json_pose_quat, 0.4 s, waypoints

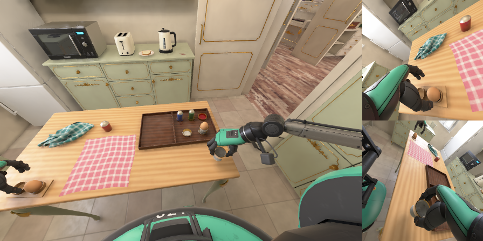R 305 -205 107, 0 0 -100, 41 91 0, 41, tips 15 17 124, 24 73 126, 7 73 125, -10 40 59, -21 40 54. L 312 555 90, 0 0 -100, -93 -37 0, 69, tips 15 -5 125, 24 -89 125, 6 -89 125, -10 -41 66, -22 -39 60. Base. Head -8 46. Camera 90 -11 566, 67 -10 -74, -14 -99 0
{"right": {"position": [0.305, -0.205, 0.107], "rotation": [0.001, -0.209, -0.978, 0.000], "gripper": 0.041, "thumb": [0.015, 0.017, 0.124], "index": [0.024, 0.073, 0.126], "middle": [0.007, 0.073, 0.125], "ring": [-0.010, 0.040, 0.059], "little": [-0.021, 0.040, 0.054]}, "left": {"position": [0.312, 0.555, 0.090], "rotation": [0.001, 0.828, -0.561, 0.001], "gripper": 0.069, "thumb": [0.015, -0.005, 0.125], "index": [0.024, -0.089, 0.125], "middle": [0.006, -0.089, 0.125], "ring": [-0.010, -0.041, 0.066], "little": [-0.022, -0.039, 0.060]}, "base": [0.000, 0.000, 0.000], "head": [-0.140, 0.804]}

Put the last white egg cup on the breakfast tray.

{"right": {"position": [0.360, -0.172, 0.137], "rotation": [0.002, -0.325, -0.946, 0.000], "gripper": 0.026, "thumb": [0.016, 0.028, 0.123], "index": [0.024, 0.069, 0.125], "middle": [0.007, 0.068, 0.124], "ring": [-0.011, 0.041, 0.056], "little": [-0.021, 0.040, 0.052]}, "left": {"position": [0.312, 0.554, 0.090], "little": [-0.021, -0.039, 0.060]}}
